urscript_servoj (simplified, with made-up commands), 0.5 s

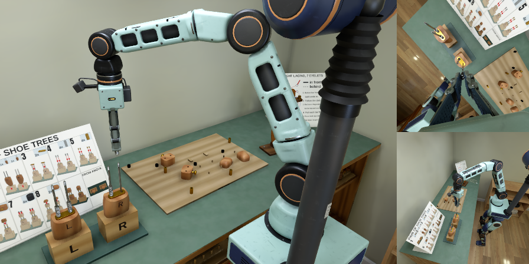R joints -15 24 24 82 -10 76 -28, 466 279 344, -1 1 -100, 93 -38 -1, 11. Torso joints 438. Base. Camera -309 594 811, 69 -55 -47, -61 -79 3
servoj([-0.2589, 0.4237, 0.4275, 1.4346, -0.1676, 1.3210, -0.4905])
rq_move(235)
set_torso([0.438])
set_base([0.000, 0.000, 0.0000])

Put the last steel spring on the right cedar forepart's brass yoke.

servoj([-0.2369, 0.4044, 0.4308, 1.4985, -0.1495, 1.2478, -0.5040])
rq_move(255)
set_base([0.000, 0.000, 0.0001])
